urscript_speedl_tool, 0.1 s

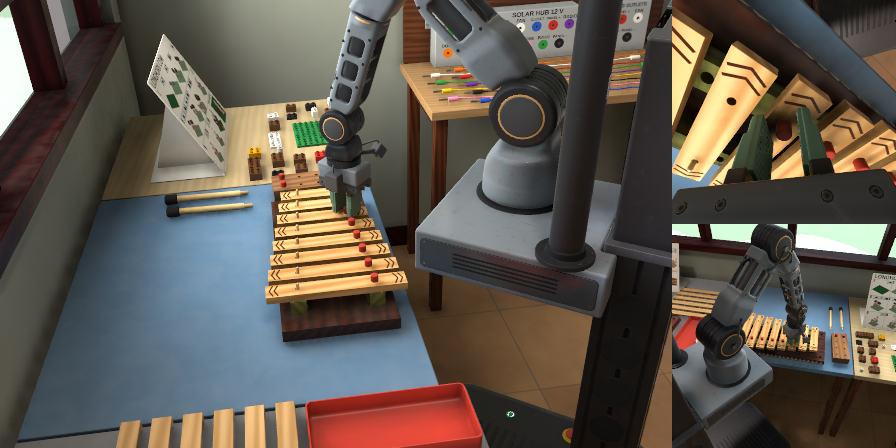R -15 719 1264, 1 100 0, 81 -1 -59, 26. Base. Camera 805, -3 52 86, 100 5 0

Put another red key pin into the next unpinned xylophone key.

speedl(in_tool([0.000, 0.000, -0.090, 0.00, 0.00, 0.00]), a=5)
rq_move(184)
set_base([0.000, 0.000, 0.00])
